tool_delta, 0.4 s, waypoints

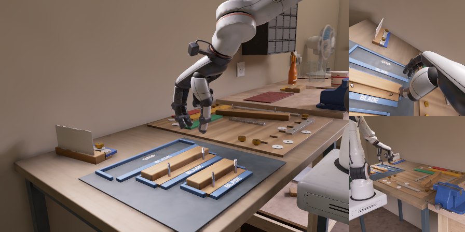R 45 215 783, 0 100 -1, -58 1 82, 50, tips 22 31 177, 34 102 178, 9 102 177, -14 57 93, -30 55 84. Camera 317, -1 24 97, 100 4 0

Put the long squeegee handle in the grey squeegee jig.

R362554498499499540501t500500500i500500500m500500500r500500501l500500499
